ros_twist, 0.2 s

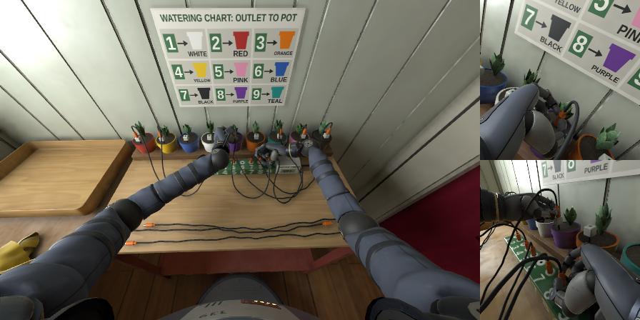R 611 -85 48, -26 65 -71, 81 55 20, 0, tips 21 36 105, 19 58 107, 7 44 66, -10 42 58, -22 40 52. L 707 27 134, 70 -59 -41, -68 -72 -13, 2, tips 20 -35 107, 19 -58 107, 7 -45 63, -11 -43 56, -22 -42 51. Base. Head 0 48. Camera 129 0 592, 67 0 -74, 0 -100 0

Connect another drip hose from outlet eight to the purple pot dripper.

right_twist: {linear: {x: 0.000, y: 0.000, z: 0.000}, angular: {x: 0.00, y: 0.00, z: 0.00}}
right_gripper: {position: 0.009}
right_thumb: {thumb_x: -0.006, thumb_y: -0.049, thumb_z: 0.012}
right_index: {index_x: -0.009, index_y: 0.047, index_z: 0.011}
right_middle: {middle_x: 0.000, middle_y: -0.009, middle_z: 0.023}
right_ring: {ring_x: 0.001, ring_y: -0.010, ring_z: 0.023}
right_little: {little_x: 0.000, little_y: -0.001, little_z: 0.018}
left_twist: {linear: {x: 0.000, y: 0.000, z: 0.002}, angular: {x: 0.00, y: 0.00, z: 0.00}}
left_gripper: {position: 0.006}
left_thumb: {thumb_x: -0.001, thumb_y: 0.018, thumb_z: 0.010}
left_index: {index_x: -0.004, index_y: -0.012, index_z: 0.001}
left_middle: {middle_x: 0.000, middle_y: 0.000, middle_z: 0.000}
left_ring: {ring_x: 0.000, ring_y: 0.000, ring_z: 0.000}
left_little: {little_x: 0.000, little_y: 0.000, little_z: 0.000}
cmd_vel: {linear: {x: 0.000, y: 0.000}, angular: {z: 0.00}}
head: {pan: 0.00, tilt: 0.00}
